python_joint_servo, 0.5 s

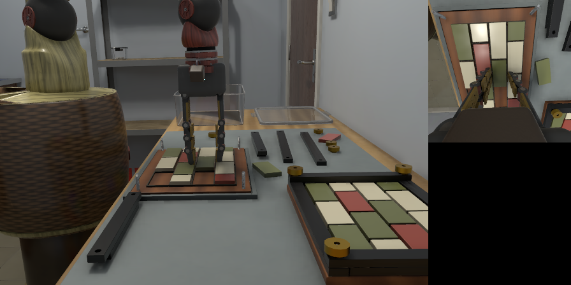R joints 51 12 37 102 1 28 -124, 334 -377 56, 1 0 -100, 95 -31 1, 42. Torso joints 255. Camera 140 -1132 268, 26 93 -24, 96 -28 -3
arm.servo_j([0.897, 0.218, 0.648, 1.779, 0.011, 0.489, -2.162])
arm.gripper.move(0.042)
torso.move(0.255)

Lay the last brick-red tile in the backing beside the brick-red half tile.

arm.servo_j([0.872, 0.189, 0.625, 1.785, 0.007, 0.532, -2.112])
arm.gripper.move(0.047)
